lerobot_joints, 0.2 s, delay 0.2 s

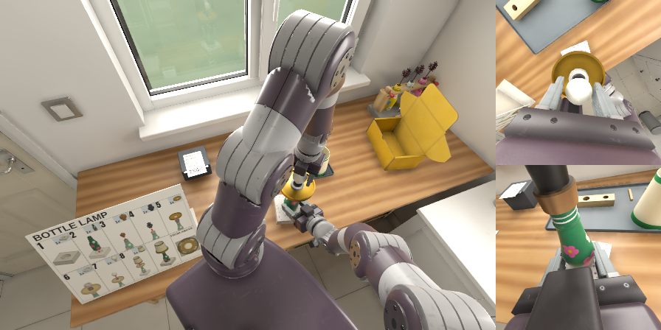R joints -42 60 63 42 -44 -51 12, 362 246 71, 16 87 -47, 98 -18 -1, 54. L joints 12 25 8 128 1 20 -170, 362 252 258, 0 -1 -100, 38 -92 1, 54. Torso joints 911. Base. Head 50 56. Camera -11 57 905, 36 43 -83, 76 -64 0
{"right_j1.pos": -42.0, "right_j2.pos": 60.1, "right_j3.pos": 62.8, "right_j4.pos": 41.7, "right_j5.pos": -44.4, "right_j6.pos": -50.6, "right_j7.pos": 12.5, "right_grip.pos": 57, "left_j1.pos": 11.8, "left_j2.pos": 24.5, "left_j3.pos": 7.6, "left_j4.pos": 127.5, "left_j5.pos": 1.0, "left_j6.pos": 20.2, "left_j7.pos": -170.3, "left_grip.pos": 57, "t1.pos": 910.7, "forward.pos": 0.0, "left.pos": 0.0, "turn_left.pos": 0.0, "pan.pos": 49.9, "tilt.pos": 55.9}

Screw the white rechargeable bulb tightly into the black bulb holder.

{"right_j1.pos": -42.1, "right_j2.pos": 60.1, "right_j3.pos": 62.8, "right_j4.pos": 41.8, "right_j5.pos": -44.3, "right_j6.pos": -50.5, "right_j7.pos": 12.4, "right_grip.pos": 45, "left_j1.pos": 11.6, "left_j2.pos": 24.4, "left_j3.pos": 8.5, "left_j4.pos": 127.1, "left_j5.pos": 0.6, "left_j6.pos": 20.1, "left_j7.pos": -134.4, "left_grip.pos": 57, "t1.pos": 910.7, "forward.pos": -0.1, "left.pos": 0.0, "turn_left.pos": 0.0, "pan.pos": 49.9, "tilt.pos": 55.9}
